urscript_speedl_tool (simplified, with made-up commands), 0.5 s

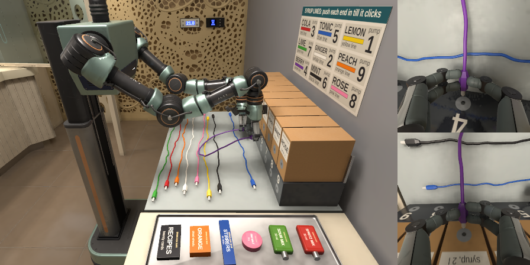R 201 455 788, 6 100 0, 0 0 100, 8, tips 0 -14 130, 12 11 131, -12 12 130. L 206 558 1046, 4 98 -18, 5 18 98, 8, tips 0 13 129, 12 -12 131, -12 -12 131. Base. Camera 592, -1 47 88, 100 3 0

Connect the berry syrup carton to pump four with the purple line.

right: speedl(in_tool([-0.031, 0.001, 0.003, -0.01, 0.06, 0.00]), a=5)
right: rq_move(255)
right: set_thumb([0.000, 0.000, 0.000])
right: set_index([0.000, 0.000, 0.000])
right: set_middle([0.000, 0.000, 0.000])
left: speedl(in_tool([-0.030, 0.002, 0.001, -0.01, 0.02, 0.00]), a=5)
left: rq_move(255)
left: set_thumb([0.000, 0.000, 0.000])
left: set_index([0.000, 0.000, 0.000])
left: set_middle([0.000, 0.000, 0.000])
set_base([0.000, 0.000, 0.000])
